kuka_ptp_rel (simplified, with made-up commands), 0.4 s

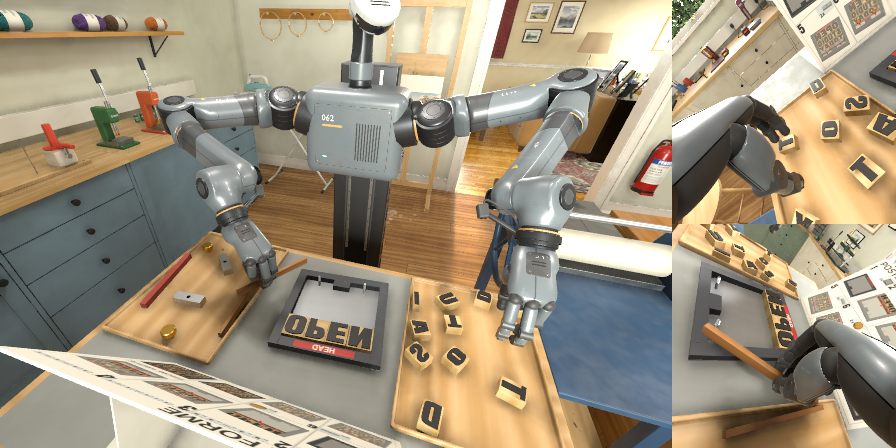R joints 62 74 -71 125 76 -40 10, 520 -85 73, 2 4 -100, 52 85 5, 3, tips 17 37 123, 24 57 125, 6 57 124, -13 41 58. L joints 53 113 -72 129 66 -35 49, 517 394 112, 0 0 -100, -100 1 0, 55, tips 16 -11 124, 27 -82 124, 6 -83 125, -13 -40 66. Torso joints 648. Base. Camera 945 201 538, -80 -23 -55, -29 96 2

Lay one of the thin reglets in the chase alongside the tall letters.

R: PTP_REL {A1 -6.26, A2 -24.08, A3 3.48, A4 -2.17, A5 -37.89, A6 -31.08, A7 47.97}
R: GRIP(0.0)
L: PTP_REL {A1 -0.04, A2 -0.03, A3 -0.15, A4 -0.18, A5 0.06, A6 0.23, A7 -0.16}
